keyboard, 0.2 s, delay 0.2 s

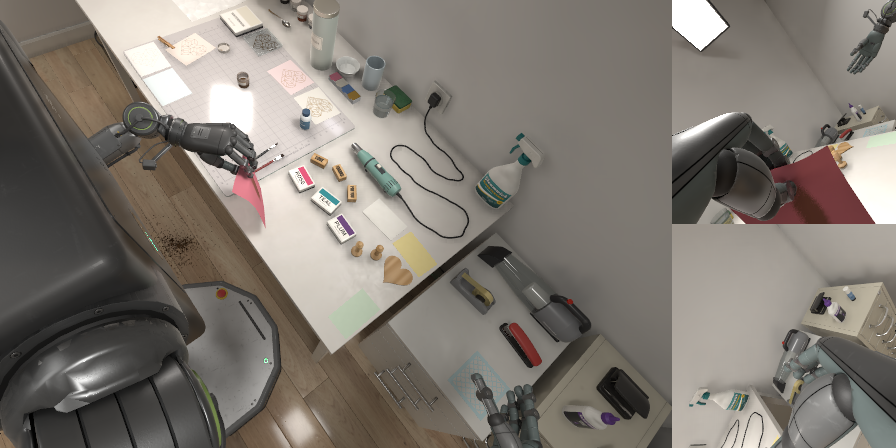R 394 693 15, 4 20 98, 89 43 -13, 114, tips 18 -13 147, 25 124 148, 5 125 149, -15 125 145, -33 123 122. L -131 786 507, 60 80 -10, -79 60 8, 0, tips 18 -49 146, 25 -65 148, 5 -64 148, -15 -61 145, -33 -64 130. Camera 1752, 11 90 43, 99 -12 0

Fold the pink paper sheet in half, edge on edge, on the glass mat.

L> d6 f11 w2 i2 e6
